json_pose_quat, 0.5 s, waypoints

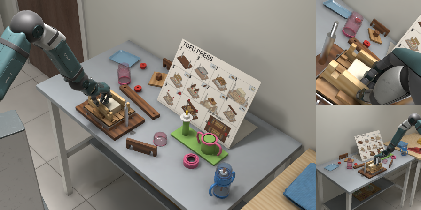R 308 -510 901, 14 2 -99, 23 -97 1, 7, tips 16 37 125, 22 58 125, 4 58 126. Base. Camera -1076 38 2137, 65 -39 -65, -51 -86 1
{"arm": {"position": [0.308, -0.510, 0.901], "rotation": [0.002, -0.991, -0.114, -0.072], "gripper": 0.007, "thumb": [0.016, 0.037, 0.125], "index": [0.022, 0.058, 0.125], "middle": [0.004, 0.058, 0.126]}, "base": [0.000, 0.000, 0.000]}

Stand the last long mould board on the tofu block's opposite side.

{"arm": {"position": [0.302, -0.511, 0.901], "rotation": [0.002, -0.991, -0.110, -0.072], "gripper": 0.000, "thumb": [0.017, 0.053, 0.119], "index": [0.021, 0.048, 0.121], "middle": [0.004, 0.052, 0.123]}}
